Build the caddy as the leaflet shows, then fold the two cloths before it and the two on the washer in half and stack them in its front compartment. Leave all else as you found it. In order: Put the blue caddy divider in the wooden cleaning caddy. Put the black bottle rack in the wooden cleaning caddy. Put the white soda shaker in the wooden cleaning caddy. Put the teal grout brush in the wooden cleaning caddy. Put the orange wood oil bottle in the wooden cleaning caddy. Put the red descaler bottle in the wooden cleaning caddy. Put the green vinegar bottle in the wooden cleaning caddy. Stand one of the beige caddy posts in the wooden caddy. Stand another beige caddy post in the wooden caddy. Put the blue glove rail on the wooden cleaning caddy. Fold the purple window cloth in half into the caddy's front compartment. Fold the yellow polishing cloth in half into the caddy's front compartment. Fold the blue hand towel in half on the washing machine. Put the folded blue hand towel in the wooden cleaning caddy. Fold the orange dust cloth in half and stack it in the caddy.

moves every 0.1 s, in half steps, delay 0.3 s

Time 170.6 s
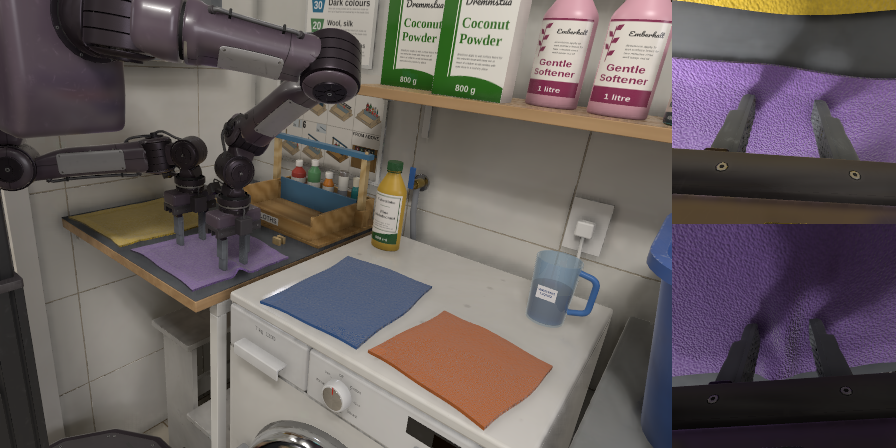C520 R453612489500600500567500574042e499502447 L422612517500600500568500574049e337566494

hold
hold
R498500500
hold
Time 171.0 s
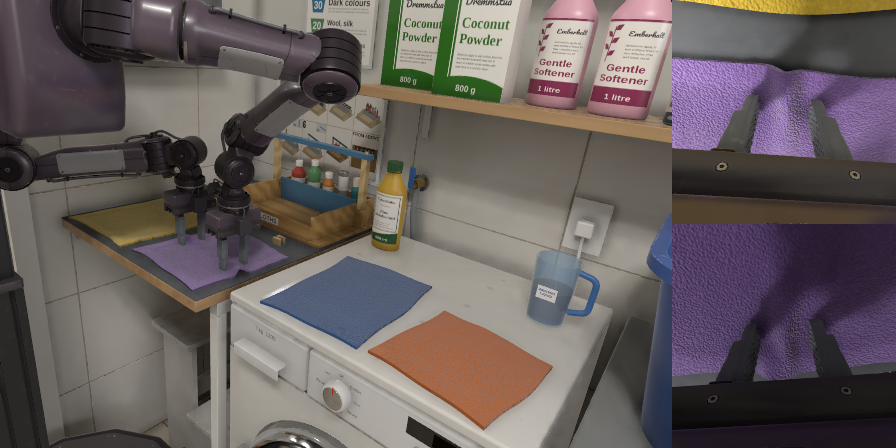C520 R453612489500600500567500574042e499502447 L422612517500600500568500574043e336566495

hold
R498502500 L498502500
L498504500
R498504500 L498506500
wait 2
R498504500500500500491 L498506500500500500490
L498506500500500500490
L498504500500500500490
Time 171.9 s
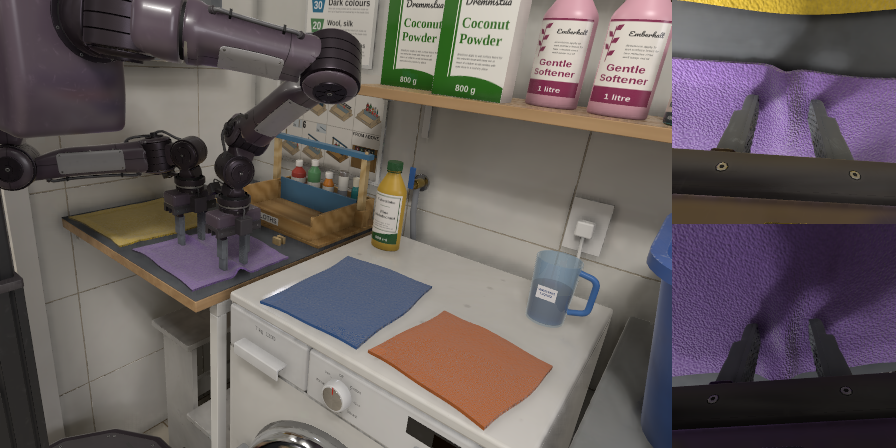C520 R453612489500600500567500574042e499502447 L422612517500600500568500574043e336566495

L498504500500500500496
L498506500500500500503
hold
R498504498500500500495 L498506500500500500496
hold
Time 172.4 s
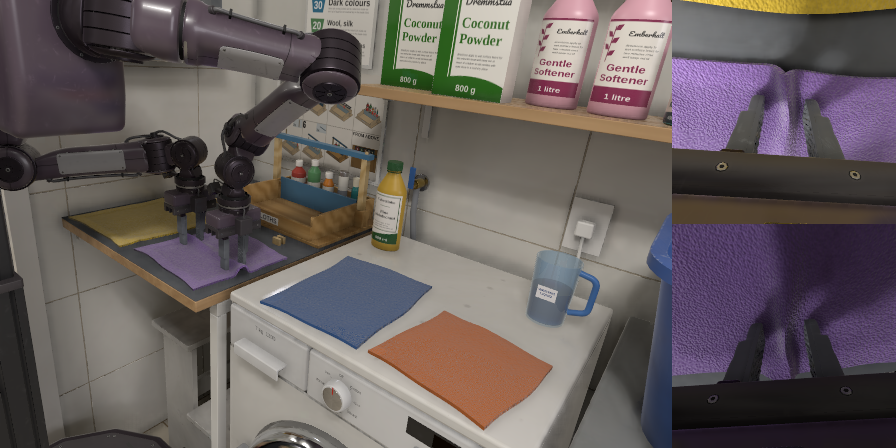C520 R453612489500600500568500574034e499502447 L422612517500600500568500574034e336566495

hold
hold
R498504500500500500492 L496506499500500500492
hold
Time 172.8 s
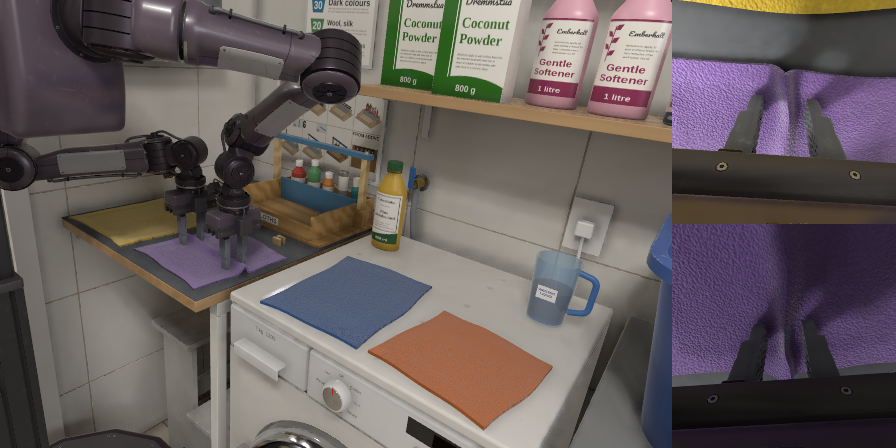C520 R453612489500600500567500574029e499502447 L422612517500600500568500574030e337566495

R498502498500500500494 L496506501500500500493
hold
R500504500500500500493 L496506501500500500493
hold
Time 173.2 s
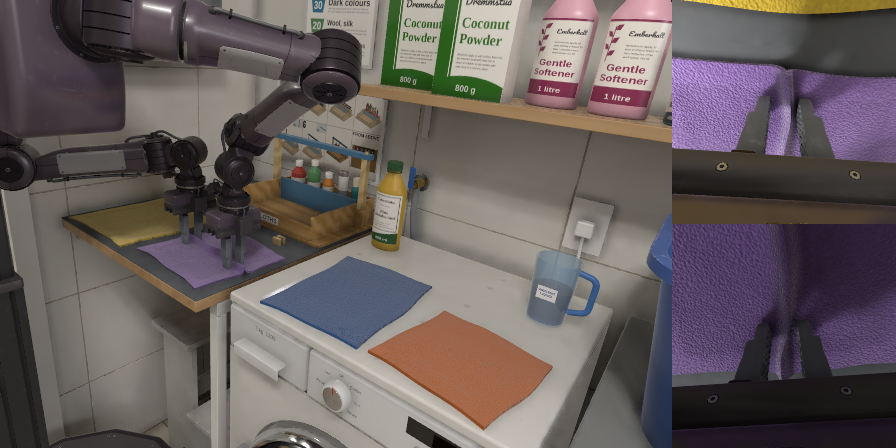C520 R453612489500600500567500574022e499502447 L422612517500600500568500573023e336566495

R500504498500500498496 L496506501500500500496
hold
L496506499
hold
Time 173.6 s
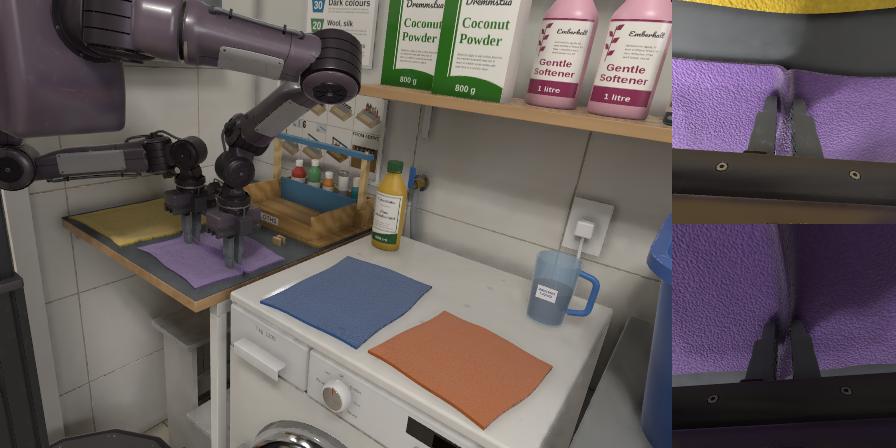C520 R453612489499600500567500574011e499502446 L422612517501600500568500573011e336566495

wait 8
R498506498
hold
R498504498 L496508499
hold
L496506499
hold
hold
hold
R498502498
hold
R498504498
hold
R498504498
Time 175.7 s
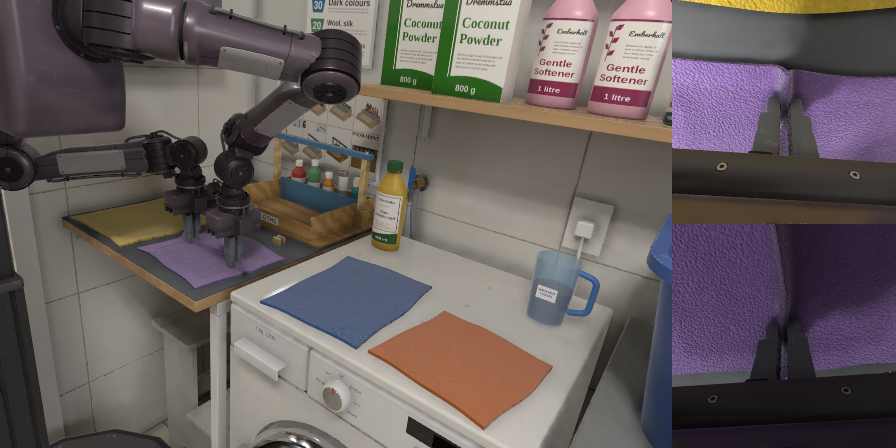C520 R453612489500600500567500574005e499502447 L422612517501600500568499573006e336566495

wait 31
R498494498 L496496499500498500500
R498484498 L496484499502498500500
R498472500504500497500 L496472501504500497500
R498462500505500495500 L496462501506500497500
R498454500505500493500 L496454499507500495500
R498450502507500493500 L496450503507500493500
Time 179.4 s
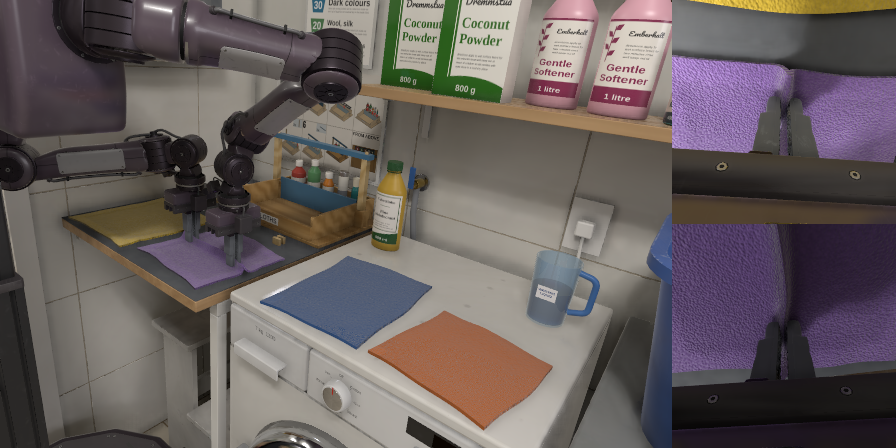C520 R453610489500600500567500574005e499501446 L422610517501600501567499574006e336567495

R499446504509500493500 L497448504507500493500
R501446506507500491500e502472500 L499446504509500493500
R503448508509500491500e500468502 L501446508509498493500e505500507
R502448512511498491500 L502448512509498491500e507502507
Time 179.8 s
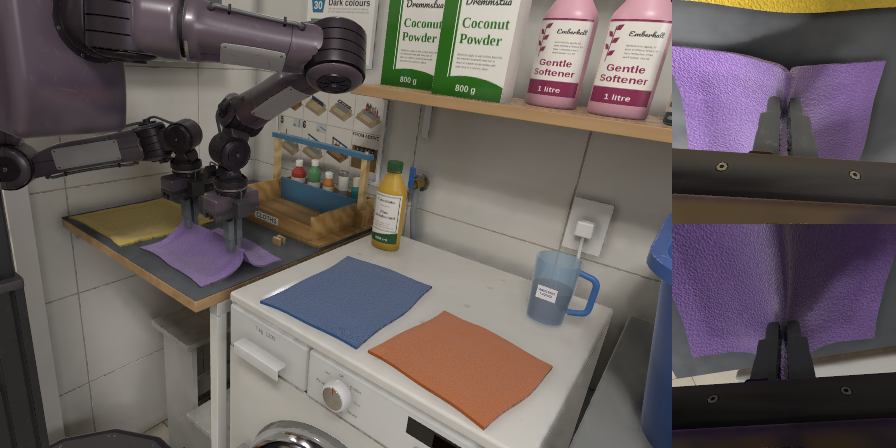C520 R453599489505600506567492574005e500495443 L422599518505600506567492574006e335566495

R504450516511498491500 L502450514511498491500e504504514
R507452521511498489500 L502452518513498490500e505502522
R508458531511498489500 L506458528513498490500
R511464539509496491500 L509466535509496491500
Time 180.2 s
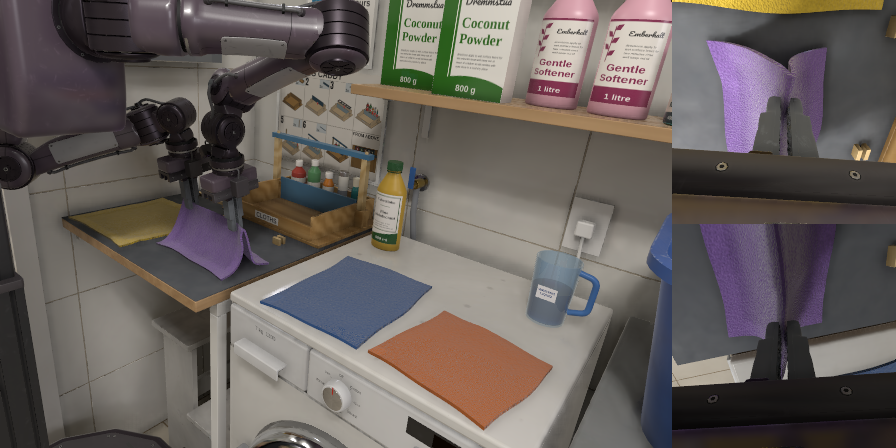C520 R454589491511599513566483573005e500490443 L423589519511599512566484573006e335566497

R514474545507496493500 L511476541507496493500
R516484546505498495500 L512482545505498495500
R516488544504498497500 L512488545506498497500
R514490543504498497500 L511490539506496497500
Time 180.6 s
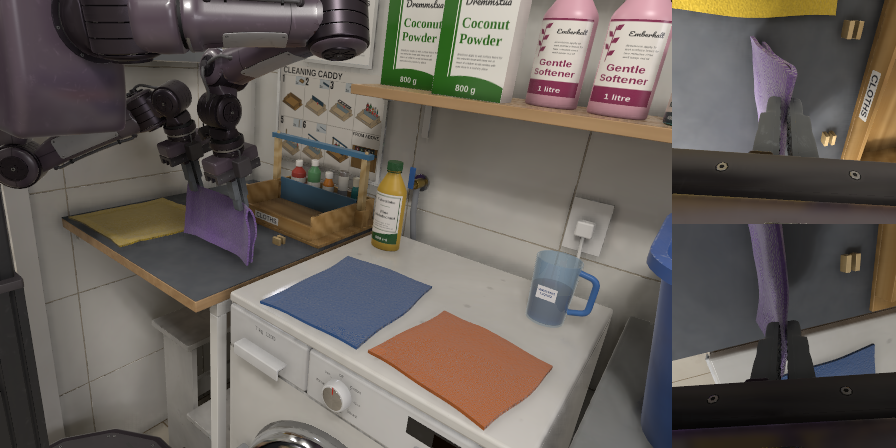C520 R457580498518596521563473573005e500485445 L424580525518596521563473573006e336567501

R511492535503498496500 L508492533
R508492527503498496500 L506492528502500498500
R505494522 L505494520501500496500
R504496514 L502496512504498497500
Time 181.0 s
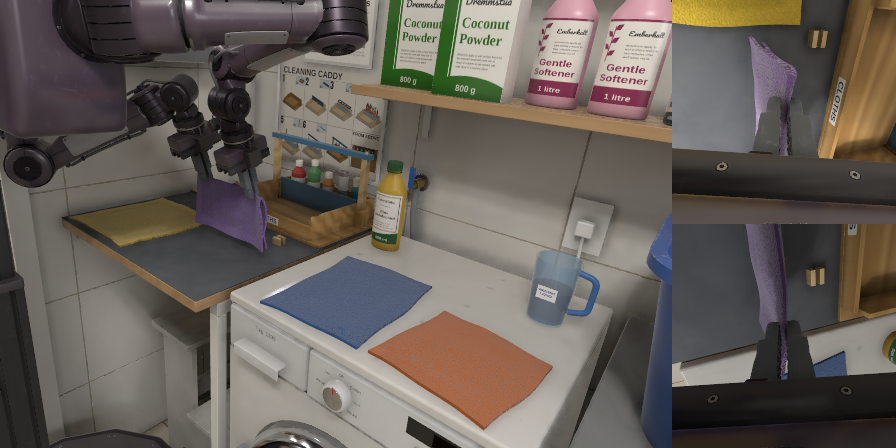C520 R461577508520595524561469573005e499484448 L428577535520595525560468573006e340567505

L499498506502498500500
R498498500
hold
hold
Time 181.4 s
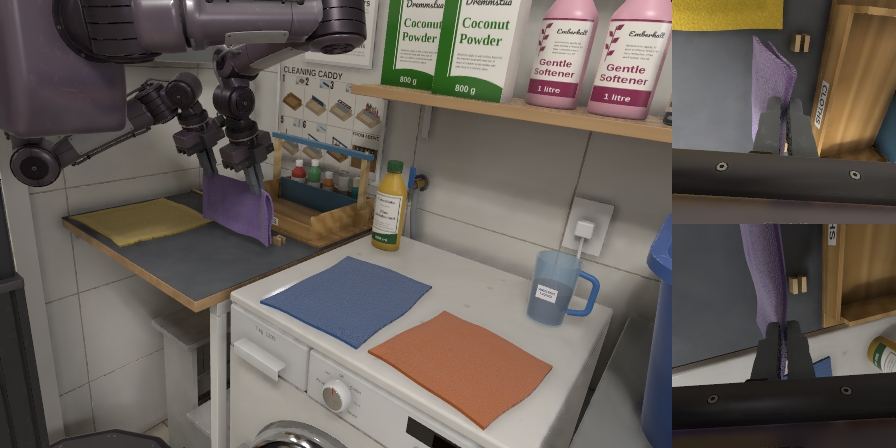C520 R462576513521594526560467573005e498484450 L429576540521594527559466573006e342567507

hold
hold
hold
hold
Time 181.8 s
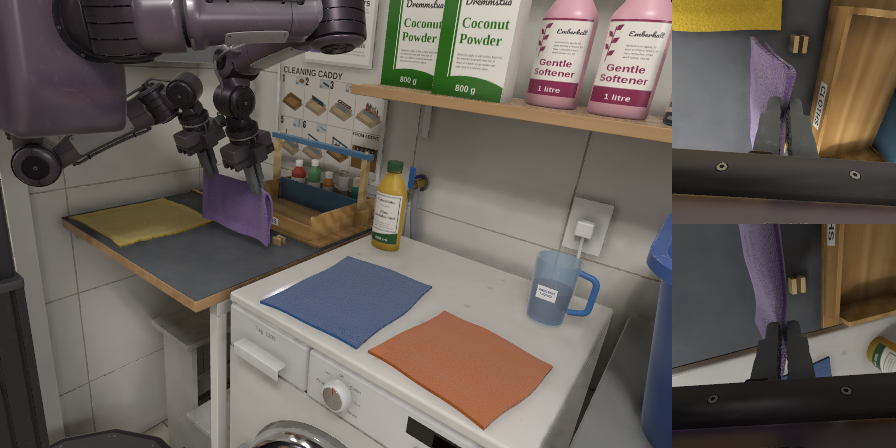C520 R463576513521594526560467573005e498484450 L429576540521594526559466573006e342567506

hold
hold
hold
hold
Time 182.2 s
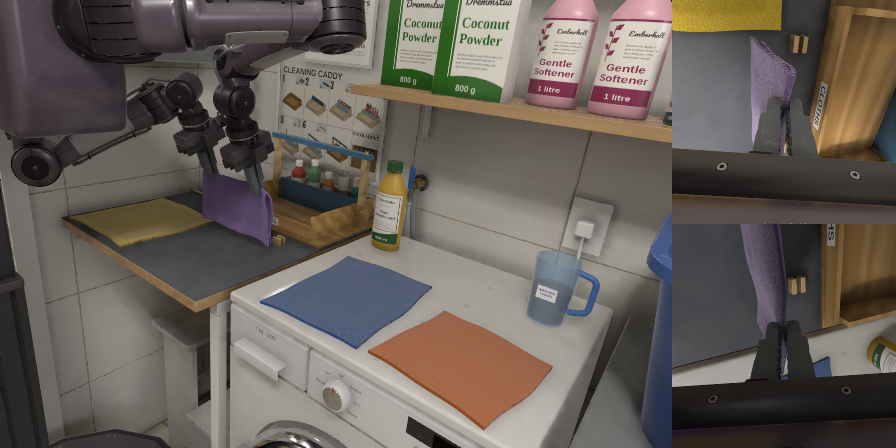C520 R463576513521594526560467573005e498484450 L429576540521594526559466573006e342567506

hold
hold
hold
hold
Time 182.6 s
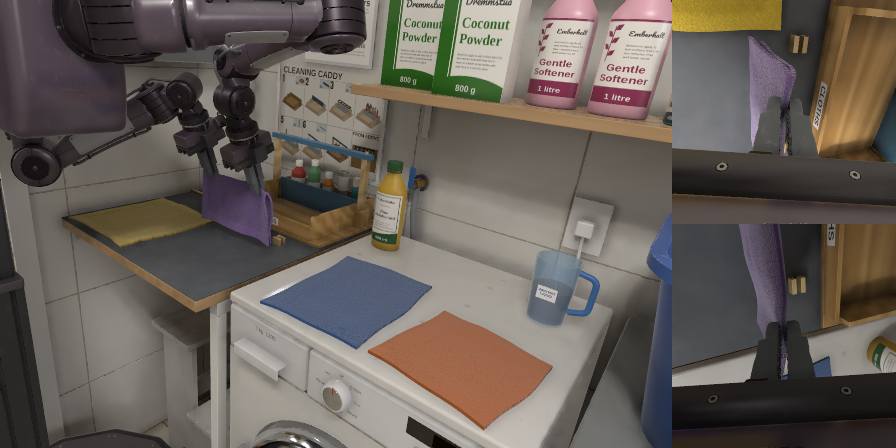C520 R462576513521594526560467573005e498484450 L429576540521594527559466573006e342567506

hold
hold
hold
R503498506502498498500 L501498504
R506498511 L506500511
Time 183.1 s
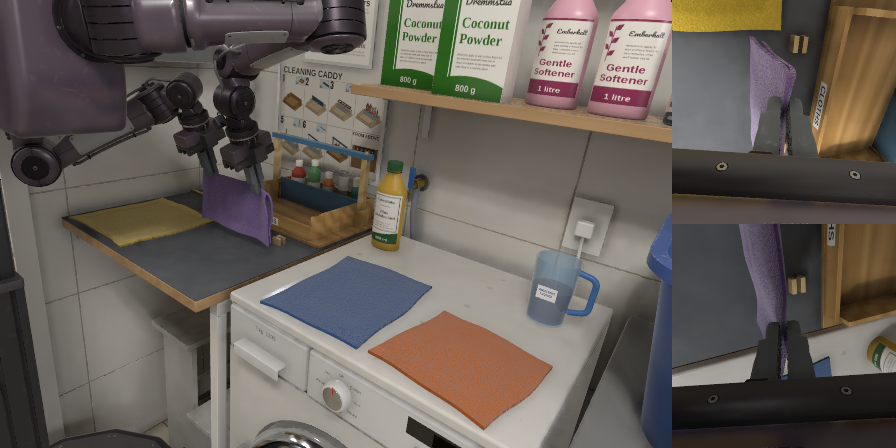C520 R462576513521594526560467573005e498484450 L429576540521594527559466573006e342567506

R510500517e499496504 L511500519
R513500524e499494504 L513500524
R518500530e499500506 L518500530
R521498534e497502508 L521500536e530494510
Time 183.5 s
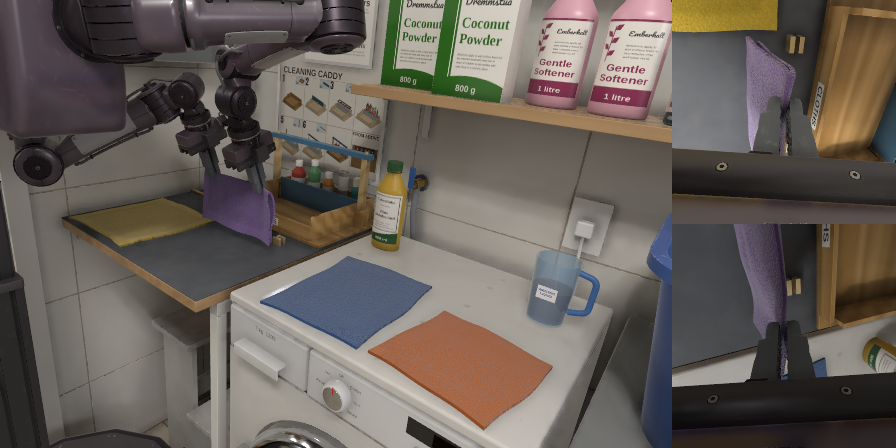C520 R464576515521594527559466573005e498484450 L431576542521594527559466573006e343567507

R521498536e497500510 L521500536
R521500536502500500500e496498513 L521500536
R521500536e496500513 L521498536502502498500
R521498536 L521498536
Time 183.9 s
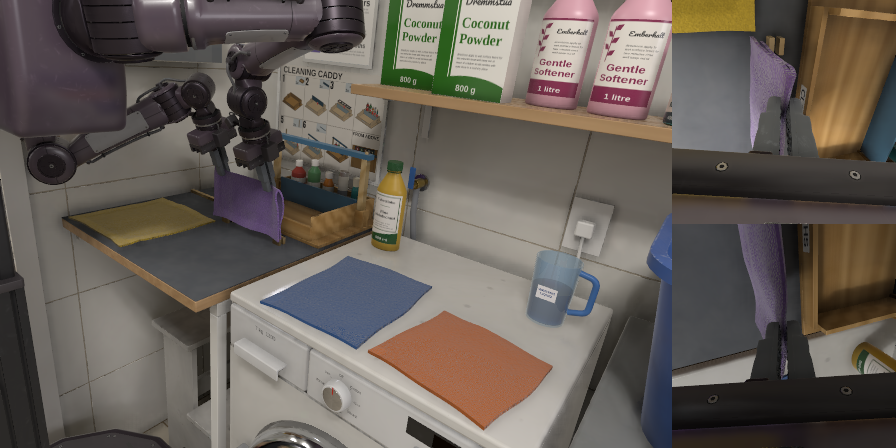C520 R468576522521594526559466573005e498483452 L436576549521594526559466573006e348566509

R521498536 L521498536
R521500536 L521500538
R521502536 L523504535
R523504533502500498500 L523506533
